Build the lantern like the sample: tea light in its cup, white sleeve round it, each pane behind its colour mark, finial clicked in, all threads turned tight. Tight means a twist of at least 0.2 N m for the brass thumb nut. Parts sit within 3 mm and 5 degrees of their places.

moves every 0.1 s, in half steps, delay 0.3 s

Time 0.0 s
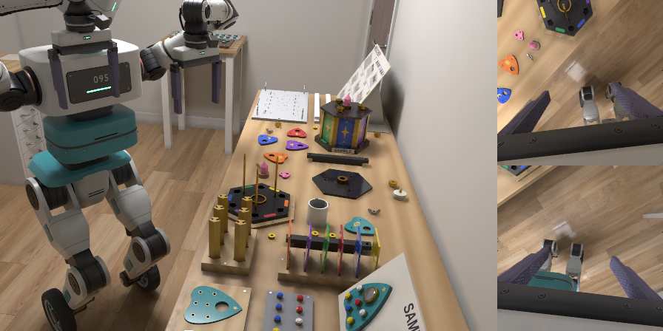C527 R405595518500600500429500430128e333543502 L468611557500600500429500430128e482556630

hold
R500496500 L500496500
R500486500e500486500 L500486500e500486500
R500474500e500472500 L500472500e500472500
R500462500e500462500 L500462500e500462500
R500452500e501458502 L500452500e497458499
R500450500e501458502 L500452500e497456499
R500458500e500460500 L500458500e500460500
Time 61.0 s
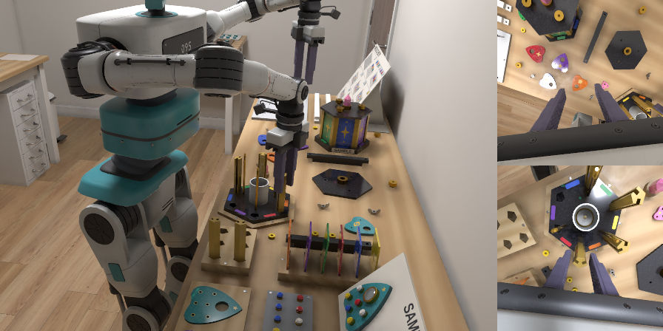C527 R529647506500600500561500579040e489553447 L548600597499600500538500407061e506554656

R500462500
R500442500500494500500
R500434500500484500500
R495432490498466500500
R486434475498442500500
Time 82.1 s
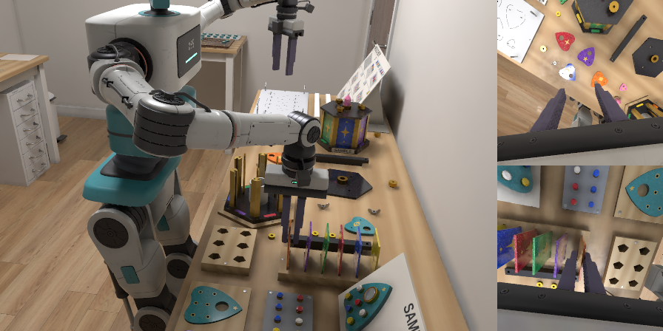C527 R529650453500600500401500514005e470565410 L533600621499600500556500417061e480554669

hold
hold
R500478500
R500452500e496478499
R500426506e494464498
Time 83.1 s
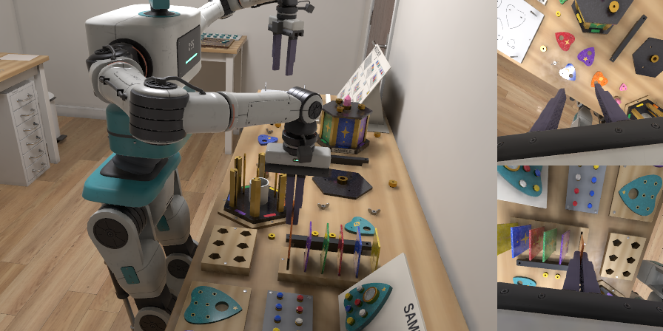C527 R529632455501600500401501514003e470557411 L533600621499600500556500417061e480554669

R501462607
R501464609e559470559
R501464609e556466565
R501466609
R501470607502498501500
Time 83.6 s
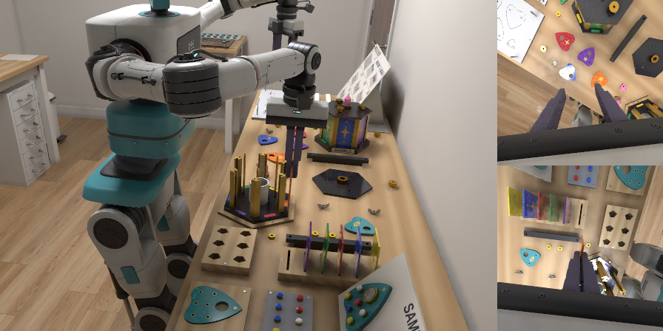C527 R530618481500600499401500514003e486549424 L533600621499600500556500417061e480554669

R503476601
R502492584
R501512561
R499528531
R499532510
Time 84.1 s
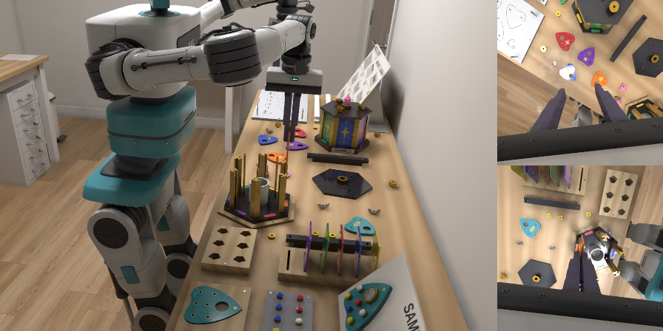C527 R530610510499600499401499513003e499544444 L533600621499600500556500417061e480554669

R501522502
R500508500
hold
hold
hold
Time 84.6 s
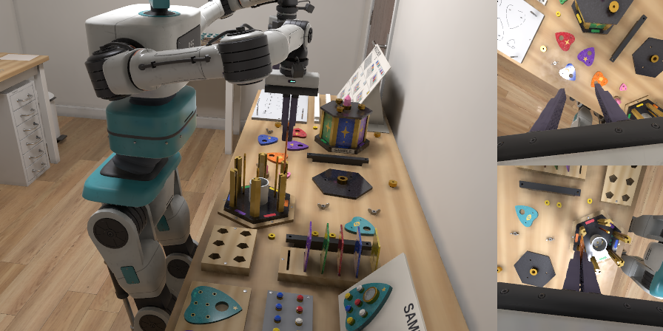C527 R530616516500600500401500513003e501546447 L533600621499600500556500417061e480554669

R502502499
R502506501500502500500
R500508500
R500510500
R500510500
R500510500
hold
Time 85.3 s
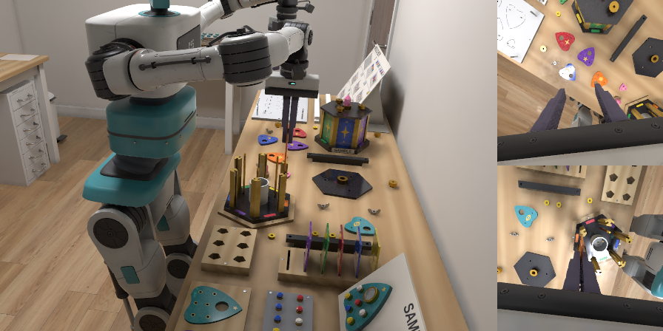C527 R530618516500600500401500514003e501547446 L533600621499600500556500417061e480554669

hold
hold
R500518500
R500538500
R500552500
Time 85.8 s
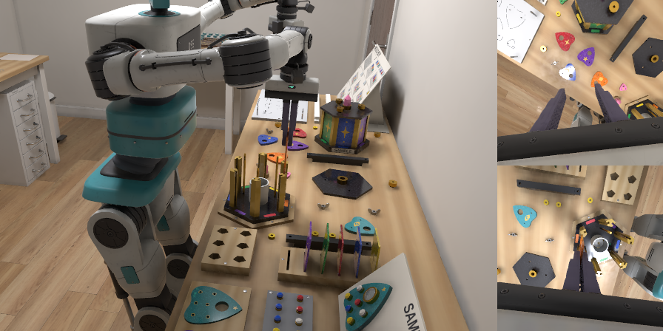C527 R530619516500600500401500514003e501548446 L533600621499600500556500417061e480554669

R500558500
R500562500e505522504
R500560500e504522501
R500556500
R500552500
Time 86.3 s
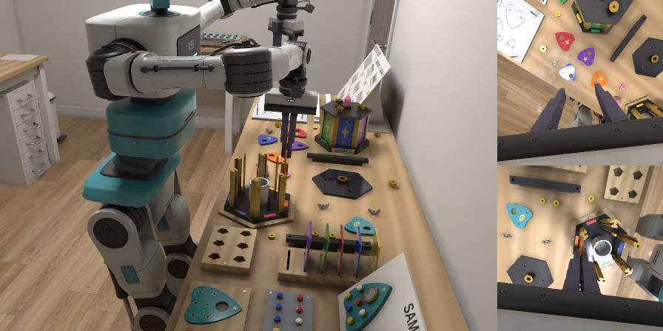C527 R530631516499600500401499514003e503554447 L533600621499600500556500417061e480554669

R500538500
R500524500
hold
hold
hold
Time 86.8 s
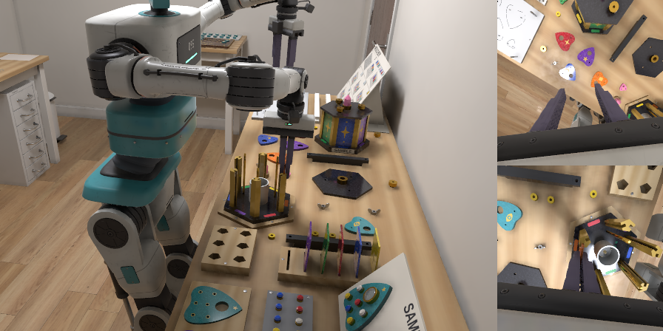C527 R530645516499600500401499514003e504560448 L533600621499600500556500417061e480554669

R500500500500500500513
hold
hold
hold
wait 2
R500488500
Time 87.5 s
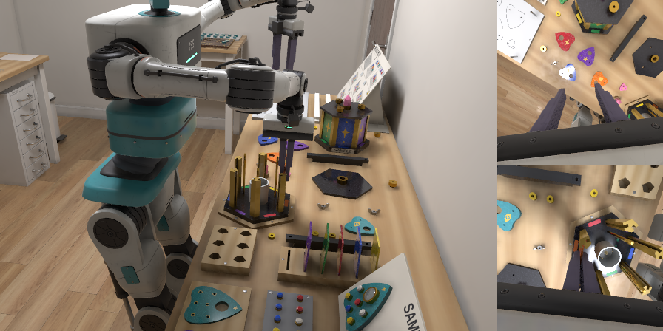C527 R530645516500600500401500514016e504560448 L533600621499600500556500417061e480554669

R500468500
R500450500
R500438500
R502444492
R504462480
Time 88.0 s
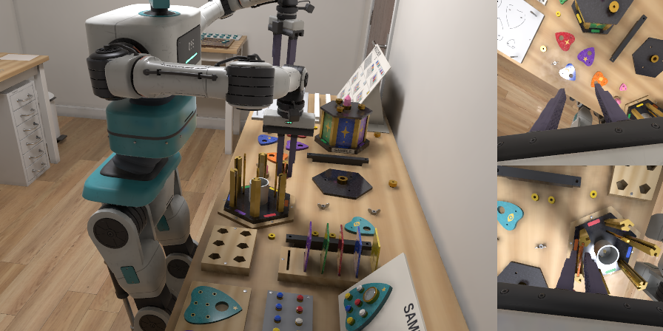C527 R530639516500600500401500514016e503557447 L533600621499600500556500417061e480554669

R507482456500500500503
R509496428
R514506404500500500505
R515512394
R516514392e454508438
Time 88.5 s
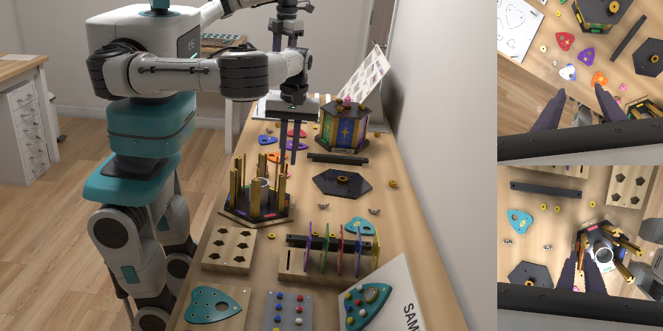C527 R532630506500600500401500514016e499553439 L533600621499600500556500417061e480554669

R516514390e452504444
R518514391498500499505
R516514390
R515514394
R515512400
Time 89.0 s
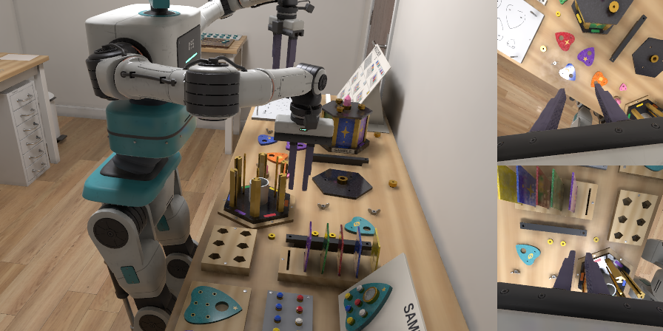C527 R536634477500600500401500514026e485556422 L533600621500600500556500417061e480554669

R514510419
R509508442
R505504468498500499503
R502502488
R501500498500500500500
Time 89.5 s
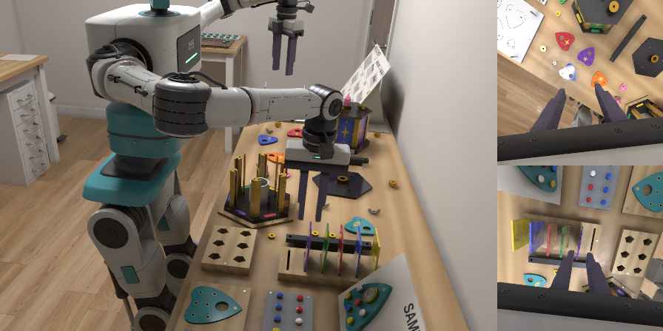C527 R539637453500600500401500514026e476559414 L533600621499600500556500417061e480554669

R500500500
hold
hold
hold
R498514499500500500491
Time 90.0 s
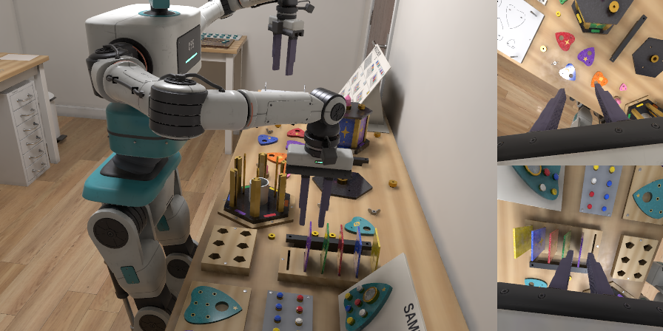C527 R540637451500600500401500514029e475559414 L533600621499600500556500417061e480554669

R497530497500500500490
R497544497
R498550499
R498542501e507512504
R498528501e505504504
R498514499
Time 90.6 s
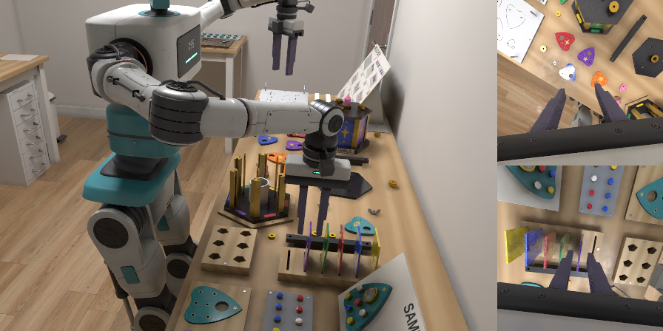C527 R539646451500600500401500514029e476563414 L533600621499600500556500417061e480554669

R498504499500500500491
hold
R500500500500500500486
hold
hold
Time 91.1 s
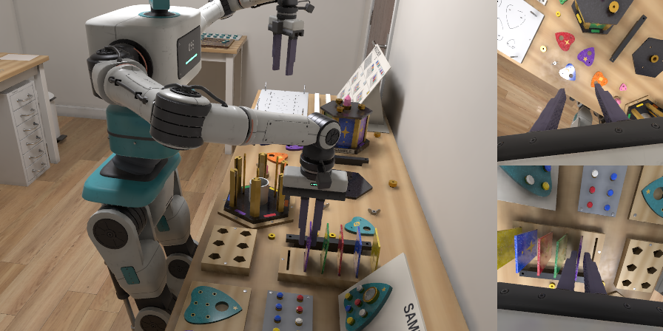C527 R539649451500600500401500514014e476563414 L533600621500600500556500417061e480554669

hold
R500476500
R500450500500498500500
R500428500500494500500
R497418503500488500500
R487414521500472500500
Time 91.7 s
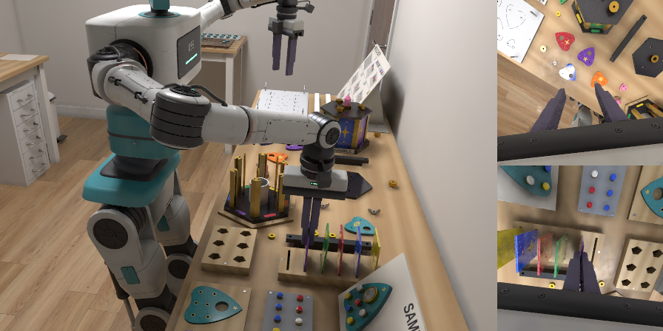C527 R539646451500600500401500514003e475561414 L533600621499600500556500417061e480554669

R473420542500458500500
R457436567499452502500
R443454585499452502500e508474509
R437468594499452502500e516474515
R435472598502454501500e520476518
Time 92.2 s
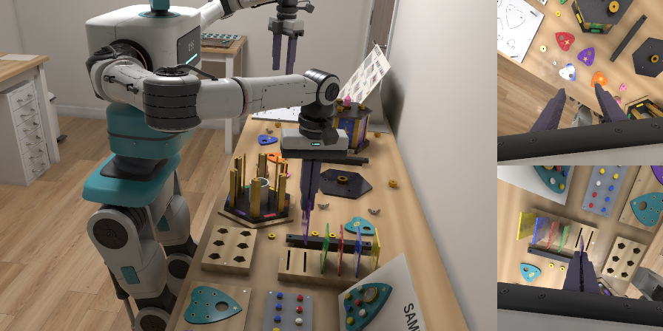C527 R535625457501600500401501489003e474554413 L533600621499600500556500417061e480554669

R435474598502454501500
R435474598501454502500
R435476598501456502500
R436478596502458501500
R447490580502462501500
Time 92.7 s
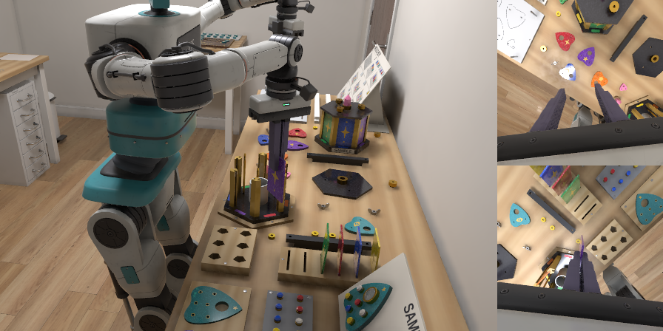C527 R517616483501600499415500447003e480547419 L533600621499600500556500417061e480554669

R459502561501472502500
R477516535501484502500e522500525
R492524514e510504509
R499518504
R500506500
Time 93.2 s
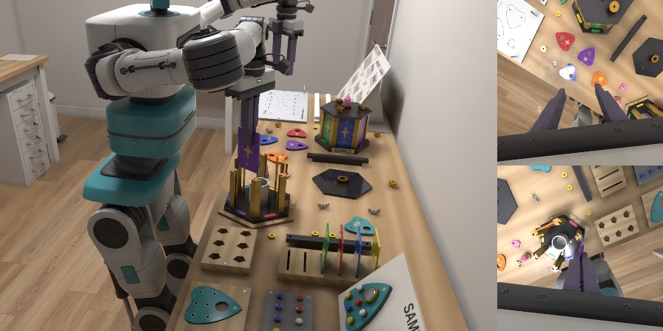C527 R503613504500600500437500422003e490544430 L533600621499600500556500417061e480554669

hold
hold
hold
R502504499
R502508499
R501510498
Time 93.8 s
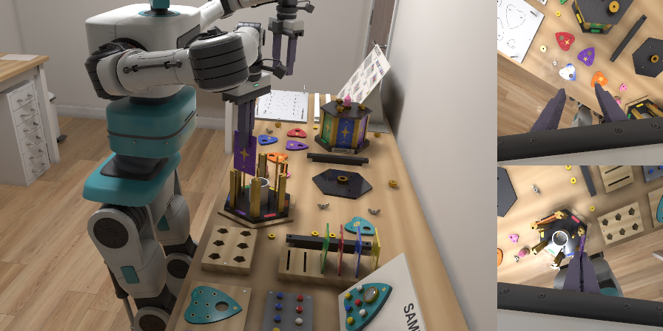C527 R503616505500600500438500421003e490545430 L533600621499600500556500417061e480554669

R500510500
R500510500
R500510500
hold
hold
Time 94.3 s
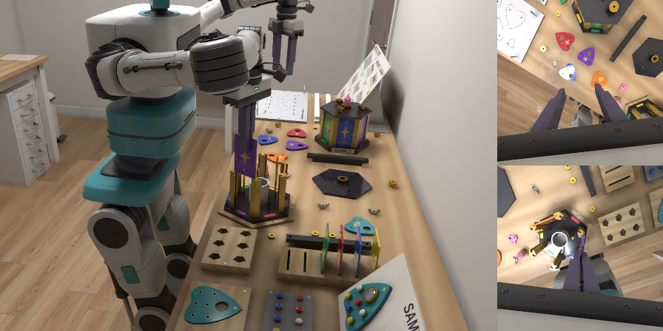C527 R503619504500600500438500421003e491546430 L533600621499600500556500417061e480554669

hold
R499518502
R500538500
R500552500
R500558500
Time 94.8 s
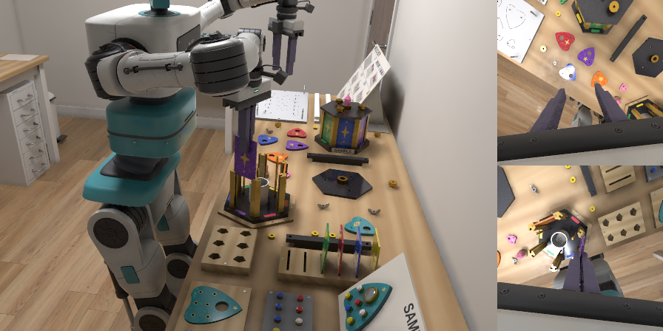C527 R503621504500600500438500421003e491547430 L533600621499600500556500417061e480554669

R498560499
R500560500
R500556500e507524504
R500550500
R500538500
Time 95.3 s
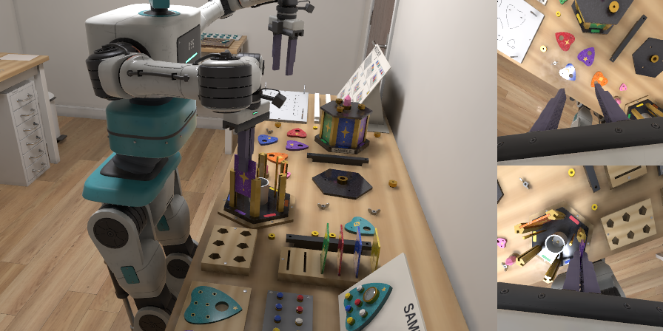C527 R503636504500600500438500421003e493556431 L533600621499600500556500417061e480554669

R500524500
R500510500
hold
hold
R500500500500500500513
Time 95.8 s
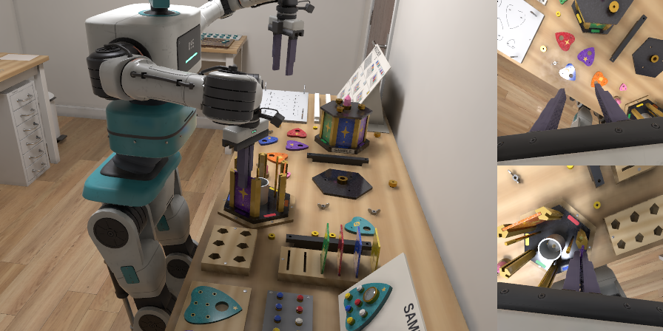C527 R503645504500600500438500421003e495560432 L533600621499600500556500417061e480554669

hold
hold
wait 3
R500496500
R500476500
R500452500
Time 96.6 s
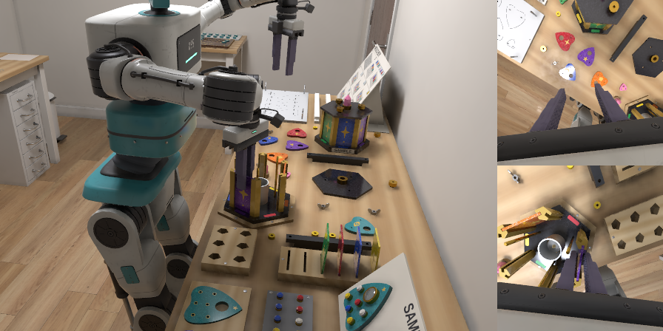C527 R503645504500600500438500421016e495560432 L533600621499600500556500417061e480554669

R500430500
R501418498
R510430486500506500500
R526454470500516500503
R548482445500530500500e466488467
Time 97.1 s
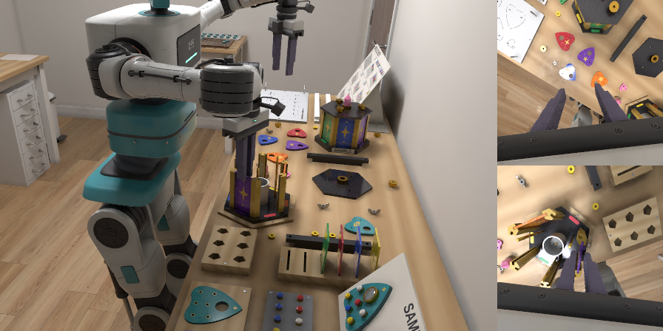C527 R503634504500600500438500421016e493553430 L533600621499600500556500417061e480554669

R564502425499542502505e462504459
R573516415500548500500e462514459
R575524410500548500500
R577524410498550499500
R575524410498550499505
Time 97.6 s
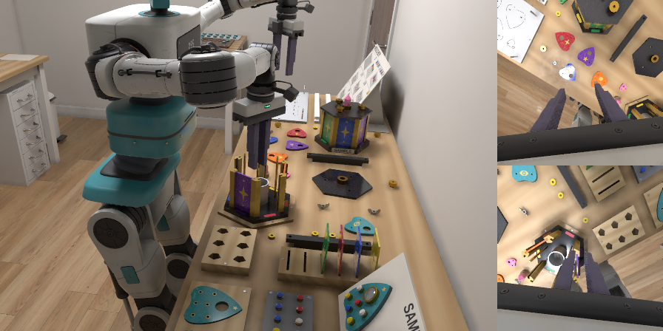C527 R514626491500600500420500440021e484551421 L533600621499600500556500417061e480554669

R577524410498550499500
R576524412498548499500
R573524415499546498500
R567522422499544498500
R551516440499534498500
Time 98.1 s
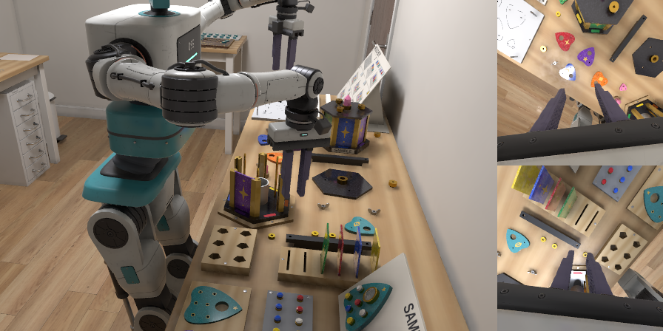C527 R535633467499600500402499482026e480557417 L533600621500600500556500417061e480554669

R534510462499520498503
R518504482498510499500
hold
hold
hold
